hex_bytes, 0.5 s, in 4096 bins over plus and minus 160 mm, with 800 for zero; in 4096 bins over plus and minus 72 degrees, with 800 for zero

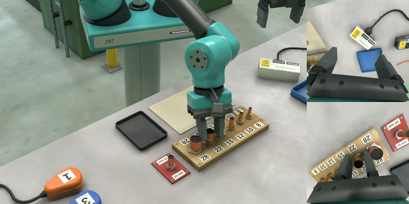R 139 673 731, 9 94 -33, -97 0 -26, 31. L 355 537 1055, 0 100 0, 97 0 26, 94. Camera 729, 0 62 78, 100 0 0

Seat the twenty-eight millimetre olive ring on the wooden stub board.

40676C5A18007A9801AAA7FF800800800800800000
